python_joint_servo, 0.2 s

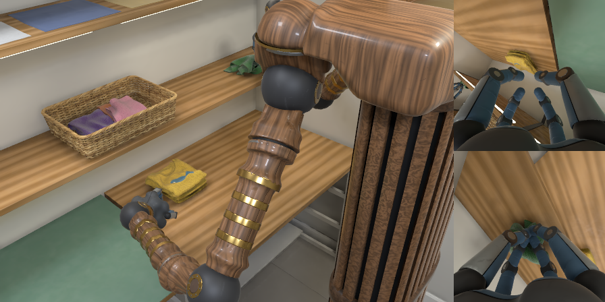R joints 19 38 2 92 -3 -105 -125, 797 -519 439, 37 -18 -91, -16 95 -25, 0, tips 0 -6 180, 13 -3 180, -2 13 180, -11 0 179. L joints 107 47 -119 106 81 -43 -66, 568 303 209, 51 -60 -61, -26 57 -78, 37, tips 0 29 179, 29 0 179, 0 -28 179, -29 0 179. Torso joints 580. Base. Camera -412 937 1196, 59 -59 -55, -72 -69 -3
right.servo_j([0.337, 0.656, 0.032, 1.604, -0.055, -1.837, -2.176])
right.gripper.move(0.000)
right.move_thumb(0.000, -0.006, 0.180)
right.move_index(0.013, -0.003, 0.180)
right.move_middle(-0.002, 0.013, 0.180)
right.move_ring(-0.011, 0.000, 0.179)
left.servo_j([1.871, 0.815, -2.079, 1.855, 1.420, -0.747, -1.151])
left.gripper.move(0.037)
left.move_thumb(0.000, 0.029, 0.179)
left.move_index(0.029, 0.000, 0.179)
left.move_middle(0.000, -0.028, 0.179)
left.move_ring(-0.029, 0.000, 0.179)
torso.move(0.580)
base.move(0.000, 0.000, 0.000)

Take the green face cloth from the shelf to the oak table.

right.servo_j([0.340, 0.638, 0.032, 1.656, -0.053, -1.832, -2.178])
right.move_thumb(0.000, 0.026, 0.155)
right.move_index(-0.035, 0.000, 0.140)
right.move_middle(0.000, -0.035, 0.140)
right.move_ring(0.034, 0.000, 0.141)
left.gripper.move(0.038)
left.move_middle(0.000, -0.029, 0.179)
